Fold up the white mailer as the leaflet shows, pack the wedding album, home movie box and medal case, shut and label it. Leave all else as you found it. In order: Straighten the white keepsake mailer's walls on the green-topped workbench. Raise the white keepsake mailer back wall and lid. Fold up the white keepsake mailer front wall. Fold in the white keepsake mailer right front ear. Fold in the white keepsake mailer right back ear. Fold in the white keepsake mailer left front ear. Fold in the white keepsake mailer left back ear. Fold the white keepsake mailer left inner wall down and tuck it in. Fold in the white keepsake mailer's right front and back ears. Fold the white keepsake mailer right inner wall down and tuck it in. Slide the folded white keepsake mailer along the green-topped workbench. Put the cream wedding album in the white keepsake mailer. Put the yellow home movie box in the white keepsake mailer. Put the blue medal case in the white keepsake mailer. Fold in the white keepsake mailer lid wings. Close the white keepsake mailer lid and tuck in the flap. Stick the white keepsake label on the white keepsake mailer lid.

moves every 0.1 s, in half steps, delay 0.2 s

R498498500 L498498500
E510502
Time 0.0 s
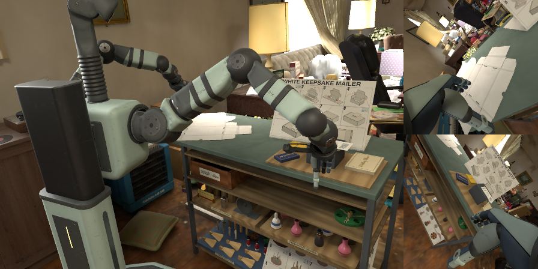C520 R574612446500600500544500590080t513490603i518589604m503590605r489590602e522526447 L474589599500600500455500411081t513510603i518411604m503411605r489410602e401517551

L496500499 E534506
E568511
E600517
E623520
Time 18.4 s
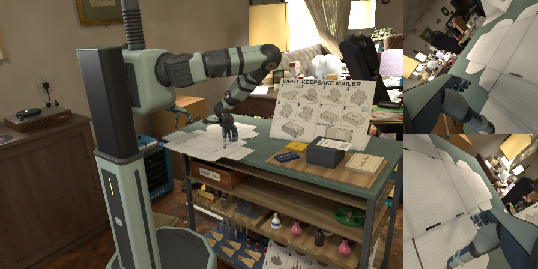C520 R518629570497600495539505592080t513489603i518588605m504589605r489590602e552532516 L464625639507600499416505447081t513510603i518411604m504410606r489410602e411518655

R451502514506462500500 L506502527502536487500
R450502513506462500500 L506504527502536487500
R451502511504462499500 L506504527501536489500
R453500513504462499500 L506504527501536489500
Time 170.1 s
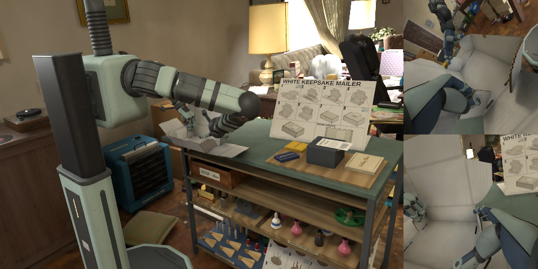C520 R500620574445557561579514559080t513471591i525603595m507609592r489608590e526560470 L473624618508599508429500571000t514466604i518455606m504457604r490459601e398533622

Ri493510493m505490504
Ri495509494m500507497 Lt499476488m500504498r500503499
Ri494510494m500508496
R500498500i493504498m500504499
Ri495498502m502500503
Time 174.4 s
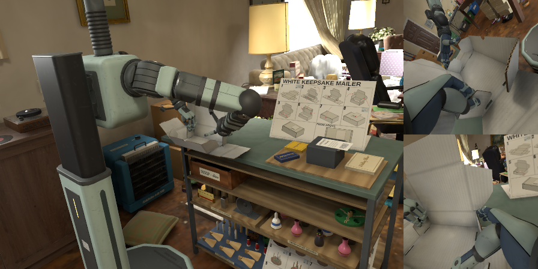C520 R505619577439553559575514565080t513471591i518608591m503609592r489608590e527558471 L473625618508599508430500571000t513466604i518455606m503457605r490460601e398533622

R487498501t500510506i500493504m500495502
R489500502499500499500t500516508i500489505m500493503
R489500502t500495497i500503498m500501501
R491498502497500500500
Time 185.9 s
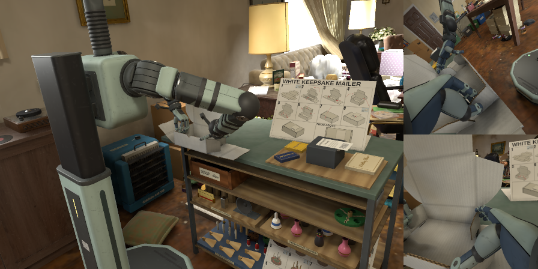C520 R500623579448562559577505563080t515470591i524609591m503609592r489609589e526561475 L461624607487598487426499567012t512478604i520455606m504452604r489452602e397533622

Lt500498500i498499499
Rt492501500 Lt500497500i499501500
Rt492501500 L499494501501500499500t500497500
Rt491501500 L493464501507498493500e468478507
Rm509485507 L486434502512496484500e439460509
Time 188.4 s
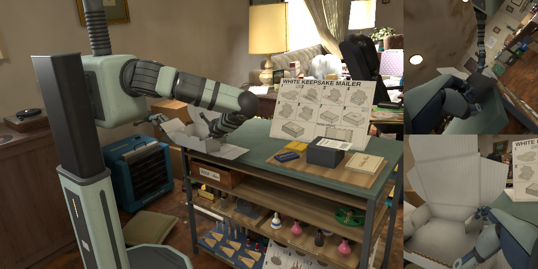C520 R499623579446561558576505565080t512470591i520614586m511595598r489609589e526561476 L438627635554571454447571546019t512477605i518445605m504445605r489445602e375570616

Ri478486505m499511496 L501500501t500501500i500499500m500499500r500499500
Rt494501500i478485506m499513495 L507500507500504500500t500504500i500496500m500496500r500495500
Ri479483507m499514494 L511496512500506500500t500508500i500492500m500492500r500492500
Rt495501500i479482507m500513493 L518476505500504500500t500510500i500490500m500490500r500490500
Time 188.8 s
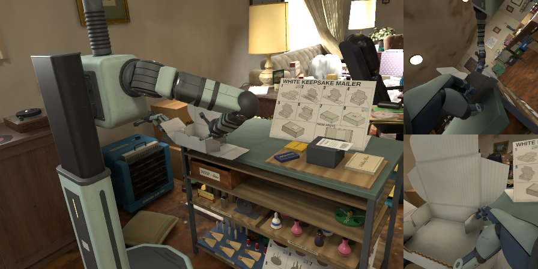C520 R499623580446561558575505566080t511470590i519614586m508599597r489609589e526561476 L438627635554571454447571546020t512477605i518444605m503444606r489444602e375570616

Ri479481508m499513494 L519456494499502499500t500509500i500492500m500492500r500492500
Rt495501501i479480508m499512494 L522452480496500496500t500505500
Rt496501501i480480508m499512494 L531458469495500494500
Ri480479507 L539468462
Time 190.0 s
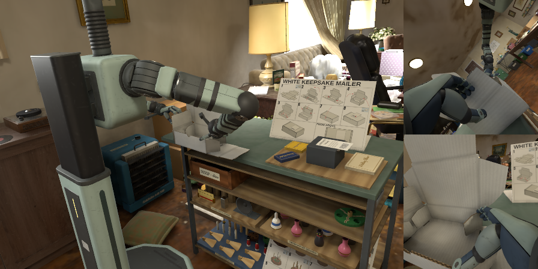C520 R499622579448561559576503565080t512470591i519610590m501609591r489609589e526561475 L458613619555567450451574546043t512489605i518433605m503433605r489432603e373561620

Rt495501500i484484504m506503499 L531514469521500524500i499498500m499500501
Rt492502500i489498498m504497503 L523512477527500530500i499497500
Rt490502500i490504496m502495504 L514510485527500530500
Rt488502501i490507495m501493506r500497503 L509510489527500530500
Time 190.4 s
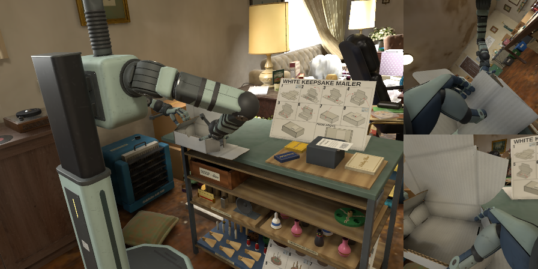C520 R500624578446562557577507564080t519469590i509590599m504621585r489612587e526561475 L466615612548576456444565552043t512489605i518434605m504432605r489432603e375557622

Rt486503501i491509494m500490507r500496503 L506512492527500530500m500499500
Rt486503501i492510493m500488508r500495504 L505514493527502530500
Rt485503501i494509492m499486508 L505514493525502528500t501499500i500501500
Ri495509492m499484509r501494504 L504514496525500528500
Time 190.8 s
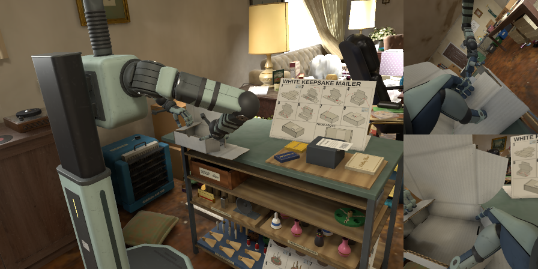C520 R500624578446562557577508564080t518469589i508596597m505621585r489613587e526561476 L467617610532590471434543561045t512490605i517432605m503433605r489432603e380546624

Rt484504502i496508493m499482510r501493505 L503512497525500528500
Ri498510492m498480510r501492506 L501508499519500518500m500499501
Rt484505502i499510492m498478511r501491506
Rt484505502i500511491m498476511r501490507
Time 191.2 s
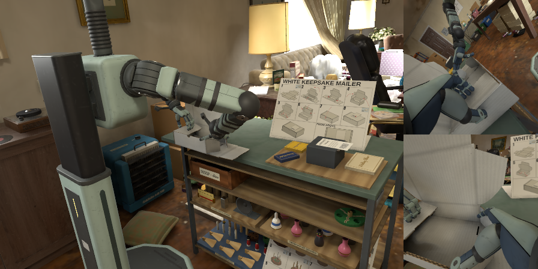C520 R500624578446562557577508563080t516469589i508602594m505619586r489613586e526561476 L467620610512599489428516567044t513489605i517432605m503433605r489432603e388538624

Ri502512491m498474512r501489507
Rt483506503i503513490m498472512r501488507 L500502500t500499500i500501500m500501500r500502500
Ri505514489m498470512 L499512499501498501500t500495500i500505500m500505500r500505500
Rt483507503i506515488m497468512r501487508 L497520497503496503500r500505500e503518500
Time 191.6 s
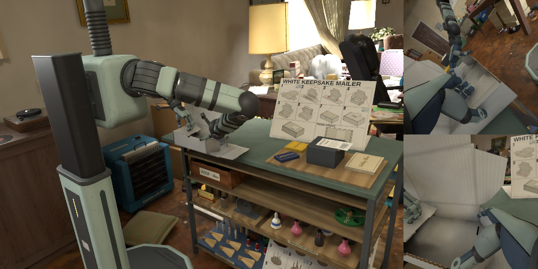C520 R500624579446562557577508563080t515469589i508603594m505619586r489613586e526561476 L467621610507600495427509568044t513489605i517433605m503432606r489432603e389537624

Rt483507503i506515488m497467512r501487508 L495526497503498506500t499500500i500505500m500505500r500504500
Ri506516487m498465512r501486508 L494530500503500506500t500495499i500502499m500501499r500504500
Ri506516486m498464512r501486508 L496530501504500504500t500492499i500502500
Rt483508503i506515486m498462512r502486508 L496528501504500504500t501492499i500503500m500502500r500503500
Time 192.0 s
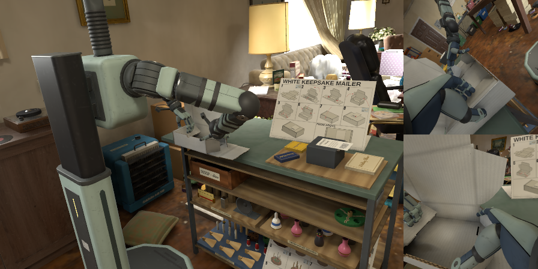C520 R500624579446562557577508563080t514469589i512604593m504618587r489612587e526561476 L467623610506600496426507567039t513488605i517437605m503435605r489437603e390539624

Rt483508504i504516486r502486508 L496528501504500504500r500502499
Rt484508504i501516485 L497528500505500506500t500494499i500505499m500503500r500503499
Rt489505503i494509491m505481506r501500500 L497520500t500492499i500505499m500503500
Rt498505503i490495505m504509499r501511495 L500510500t500491499i500505499m500503499
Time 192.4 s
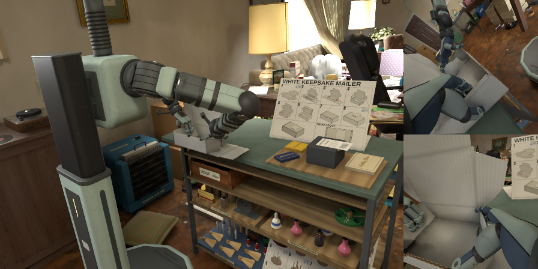C520 R500624579446562557577508564080t513469589i525609590m498608592r489602593e526561476 L466629610502600499426502567032t513483604i517440605m503437605r489440602e392541623

Rt500506504i489490509m502520496r500511494 Lt501491498i500505499m500503499
Rt498504502m502518495 Lt501490498m500503499
Rt497502501i490494505 Lt501492499i500504500m500502500
Rm502508497 Lt502488498i500507499m500502500
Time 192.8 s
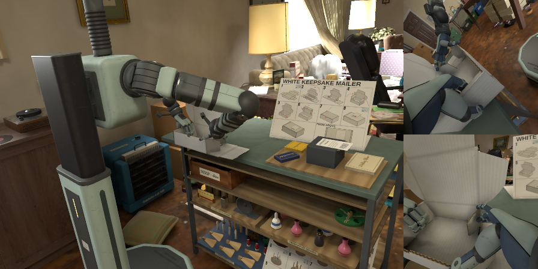C520 R499624579445562556576509565080t516471592i528613587m502597597r490607591e526561476 L466632611500600501425500567025t512480604i517443604m503441604r489442602e393542623

Rt496501501 Lt502486497m500502500r500501500
L499502499t502484496i500509498m500504499
Rt495501500i490497502 L497502500t502482495i500510497m500504499r500501500
L496502501t502481495m500505499r500502500
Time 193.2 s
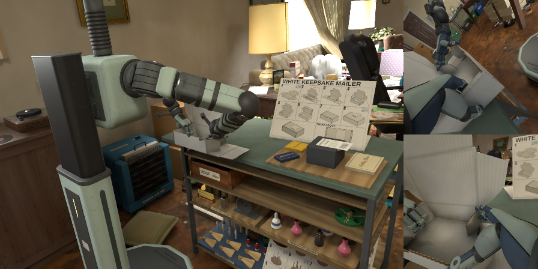C520 R500624579445562557576508565080t517470591i527611589m501603594r489609589e526561476 L466632611500600501425500567024t512480604i517444605m503442604r489442602e393542623

Rt495501500 L496502501t502481495i500511497
L494502503t503480494i500512497m500505499r500502500
Rt495501501 L493502504t503480493i500513496m500506498r501503499
L494504505t503478493i500515496m500508498
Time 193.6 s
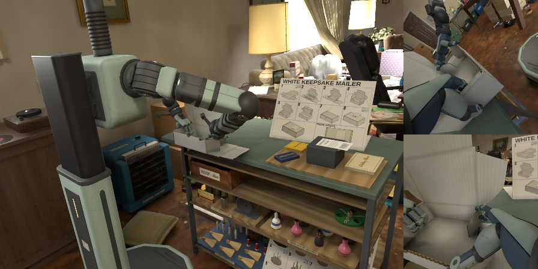C520 R500624578446562557576507565080t518470590i527611589m501605593r489609589e526561476 L466632611500600501426500567021t512478604i517444605m503443605r489443602e393542623

Rt495502502 L493504507t503478492i499516495
Ri490497503
Lt502477491i499517494m501508497
hold
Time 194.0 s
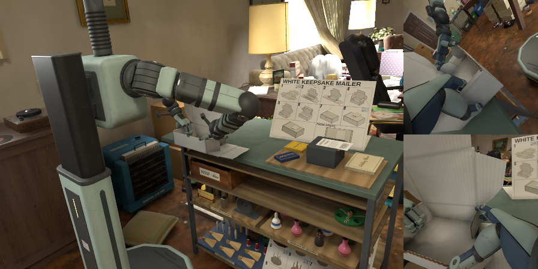C520 R500624578446562557576507565080t519470590i527611589m500606593r489609589e526561476 L465631611501600500426500567019t513476604i518444605m503443605r490443602e392542623

L497502503t503476491i500517494m500509497r500503500
Rt494502501i490497502
Lt503476490i500517494m500508498
Rt494501501 Lt503477489i499514494r500502500
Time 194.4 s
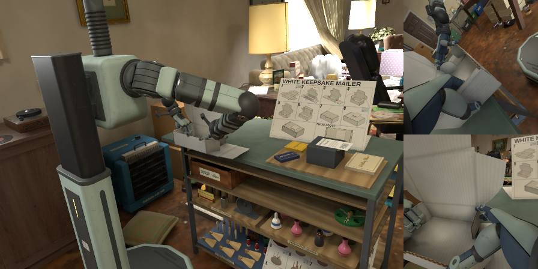C520 R500624578446562557576507564080t519470590i527611590m500607593r489609589e526561475 L464632612500600500426500567012t513472603i517448604m504447604r490445601e392542623

Lt503476488i499516493m501506498r500502500
Rt494502502 Lt503475488r500503499
Lm500506497
Lr500502500
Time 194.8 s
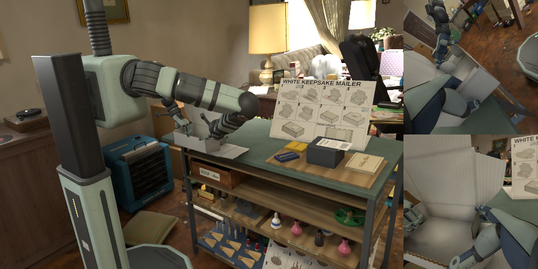C520 R500624578446562557576507564080t519469590i527610590m500607592r489609589e526561475 L464632612500600501426500567004t512469603i515453603m504451603r490449601e392542623

Rm500508497
Rm501511494
Rm503508497 Lr500502499
Ri494499501m506504500
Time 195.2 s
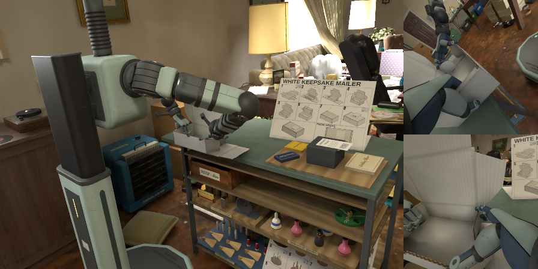C520 R500624578446562557576507564080t519469590i526610590m500612590r489609589e526561475 L464632612500600501426500567004t512469603i514453604m503452603r490450601e392542623

Rt492502501i497501499m507498504
Ri499504497m506496506r500498501
Rm505496506r499497502
hold
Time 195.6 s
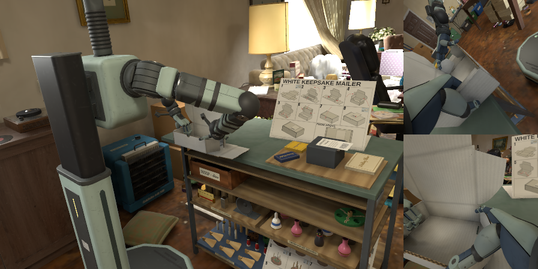C520 R500625578446562557576508564080t520469589i522607592m503620588r490611588e526561476 L464632612500600501426499567004t512469603i514453604m503452603r490451601e392542623

hold
hold
R499498496
R499482493
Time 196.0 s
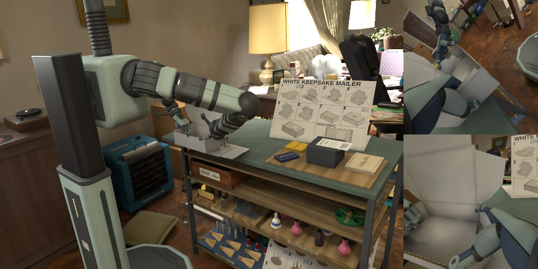C520 R500625578446562557577508564080t520468588i523608591m505622589r489611588e526561476 L464632612500600501426499567004t512469603i514453604m503452603r490451601e392542623

R499470490m496505496
R496462487t498501501m494507494e501488477
R495462486t498501501m493508492 Lm501507497
R494466484m499502498
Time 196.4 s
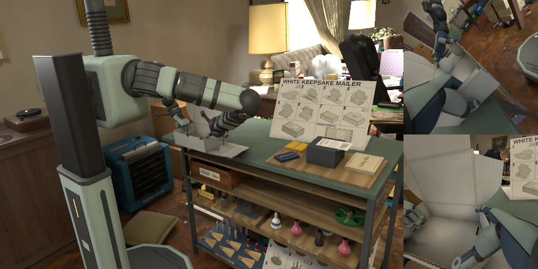C520 R500621577446562556576509564080t513470590i522610590m502624588r488609589e527559474 L464632612500600500426500567004t511469603i514453604m503452603r490451601e392542623

R496478490m502498502
Rm504497504
R499500499m503498504
hold
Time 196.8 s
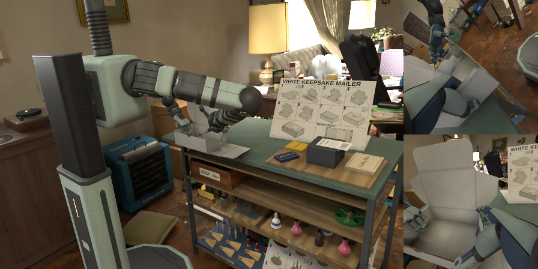C520 R499615574446562556576508564080t512471591i521611589m500627585r488608590e527556469 L464632612500600500426500567004t512469603i514453604m504452603r490451601e392542623

R494498500t501499500i497497502m502484511r501499501
R483480505499494490500t501503503i497493505m501468516r501496504
R470464511497488481500t501506505i497490507m501469514r501492506
R467466514496484474500t501510507i499489508m500477508r500490507 Lt505476489i502516493m500508496r500503499
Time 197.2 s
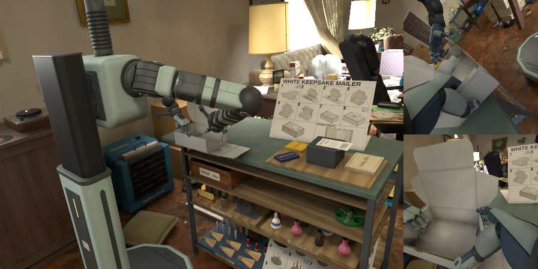C520 R498615574446563556576508565080t512471591i519609591m503616594r489608590e527556469 L464632612500600500426500567004t512469603i514453604m504452603r490451601e392542623

R469478514496484471500i500489507m500486503r500489507
R474484513496482471500t500505503i500489507m500488501r500489506 Lt503476489i499514494
R475486511496482471500t500505503i500490506m500489500r500489504 Lt500474488i494508497
R477488513496482471500t500506503i500490504m500494500r500489502
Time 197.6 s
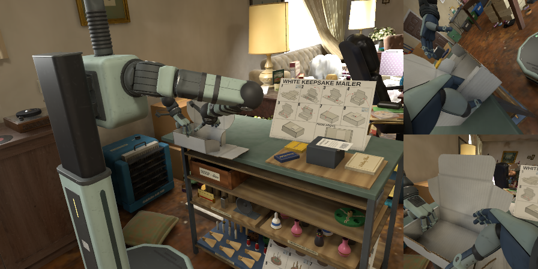C520 R492609577453574549569496573080t513480598i518596600m503586605r489596599e528553474 L464632612500600500426500567004t515470604i524455604m503453603r490451601e392542623

R475490514496482471500t500508504i500489502m500495500r500490501 Lt502475488i498513494
R477490513496482471500t500508503i500491501m500496500r500490500
R478492512496484471500t500509503i500495500m500497500r500495500
R477492513496484471500t500510501i500495500r500495500e496496541
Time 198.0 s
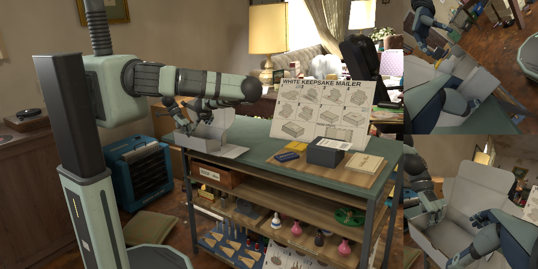C520 R488606580464584540556485582079t513488603i518582605m503577605r489582602e529550482 L464632612500600500426500567004t514468603i520453605m503452603r490451601e392542623

R474492513496482471500i500495500
R474492513496482471500t500505500 Lt501476489i496513494
R474492516495484470500t500505500
R469494517495484470500i500498500m500499500
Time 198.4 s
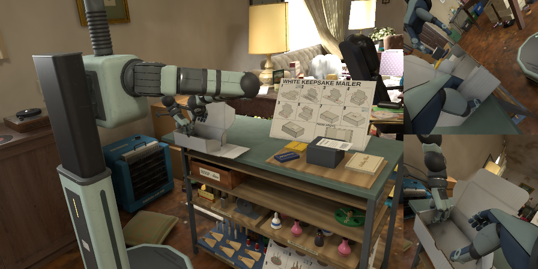C520 R484605582476591535543478587064t513498604i518576605m503575605r489576602e529549490 L464632612500600500426500567004t514468603i521453605m503452603r490451601e392541623

R466496519496484471500t500512500i500493500m500497499 Li498515493r501504499
R455500524493484471500t500502500i500501500m500500499
R440504532493488474500i500502500m500501500
R427508541494496481500e437510613
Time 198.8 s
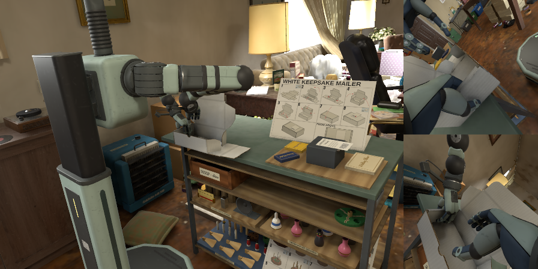C520 R477604587495596529525473593052t513507605i518571605m503573605r489575602e526545503 L464632612500600500426500567004t513468604i516452604m503452603r490451601e392541623

R421518544495504491500e425528605
R426534537497506497500e425536581 Li502516492m501508495
R439544531499506499500e439538558
R465532515499504499500
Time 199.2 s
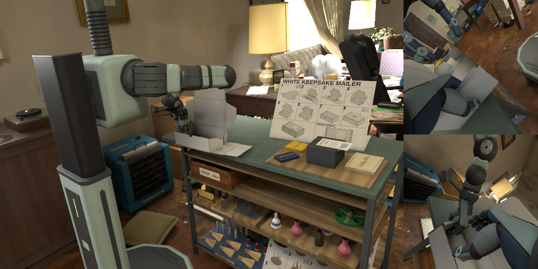C520 R464607595504597525519475595057t513505605i518574605m503575605r489575602e514546525 L464632612500600500426500567004t513468603i515452604m503452603r490452601e392541623

hold
hold
hold
hold
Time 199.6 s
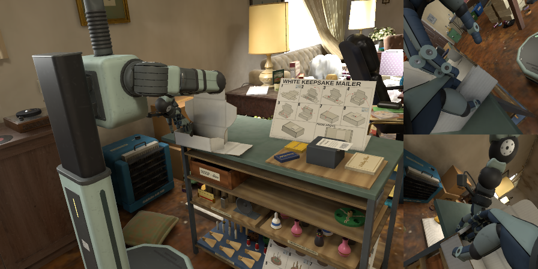C520 R455613599506597524522476594057t513504605i518574605m503575605r489575602e505552533 L464632612500600500426500567003t512469604i514453604m503453602r490453601e392542623

hold
Lt502477489i503517493r500503499
R502498496
hold
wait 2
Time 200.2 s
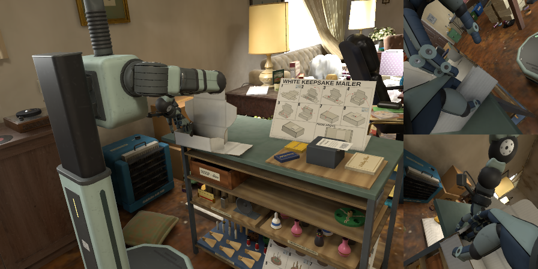C520 R456613599506597524522475594057t513504605i518574605m503575605r489575602e505552533 L464632612500600500426500567003t512469604i514453604m503453602r490453601e392542623

Lt501482492i503512495m501506497r500502499
Lt500486494i504510496m501504498
Lt500489496i503508497r500501499
Lt500490497i501505498m500503499
Lt499491497i500504498
Lt499492497i500505498m500502499r500499500
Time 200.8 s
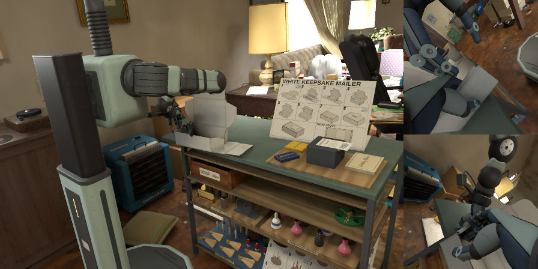C520 R456613599506597524522475594057t513504605i518574605m503575605r489575602e505552533 L464632612500600500426500567005t513470604i518452605m504452603r490453600e392542623

R500500497500498500500 Lt499493497m500502499
R503512497499490501500 Lt499494498
R509522498500482500500 Li499504499m500501500r500498501
R510524496501486501500 Li499505499
R506524497501494501500
R503526497r499503500 Lm500502499
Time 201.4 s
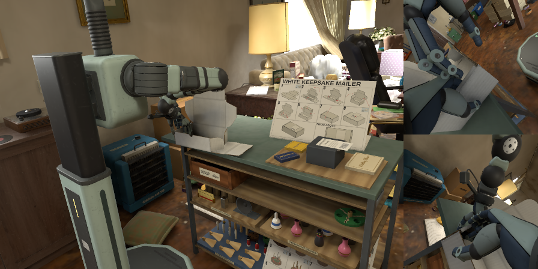C520 R456615599505597523517476596057t513504605i518574605m503575605r490574602e508548532 L464632612500600500426500567005t513470603i518452605m504452603r490452600e392542623

R503528500 Li500506498
R503530500r498504500
R504536499r498504500
R506534500m500500502r498505500
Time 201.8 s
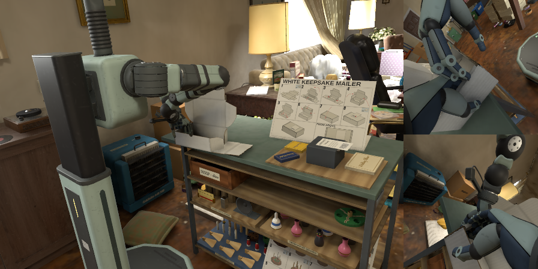C520 R456619599504596526513474596057t513504604i518574605m503575604r491573602e508547531 L464632613500600500425500566005t513470603i518452605m504452603r490450601e392542623

Rm500499503
Rm500498504
hold
Rm500498505
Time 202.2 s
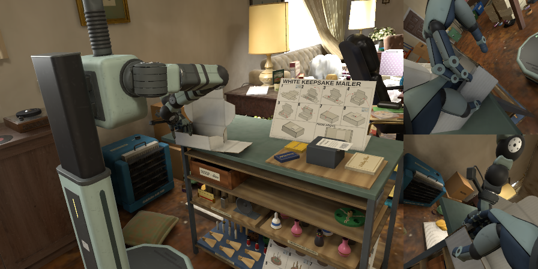C520 R456620599504596529513471595058t513504605i518574605m504576602r490574602e508547532 L464632613499600500425499566005t513470603i518452605m504452603r490450601e393542623

Rm499497505r498505500
hold
Rm499497504
Rm499497504r498505500 Lt500494498
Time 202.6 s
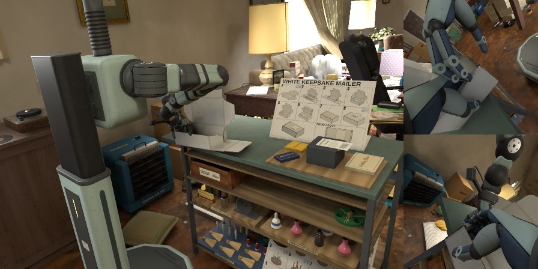C520 R456620599504596529513471595058t513504605i518574605m504576604r490574602e508547532 L464632613499600500425500566006t513470604i518452605m504452603r490450601e393542623

Lt500497499i500503499m500501500
Lt500499500i500499500m500499500
Rm499496504 Lt500501500r500499500
Li500499500m500499500
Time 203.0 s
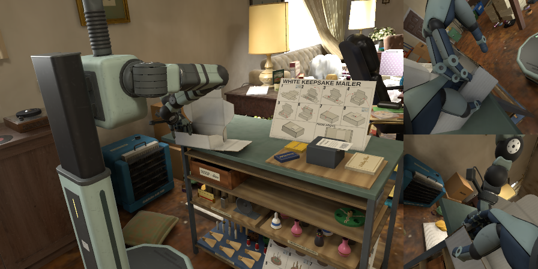C520 R456620599504596529513471595058t513504605i518574605m504576605r489575603e508547532 L464632613499600500425500566006t513470604i518452605m504452603r490450601e393542623

Lt500501500i500499500m500499500r500498500
Lt500501500i500499500m500499500
R511536498
R516542494r499506499
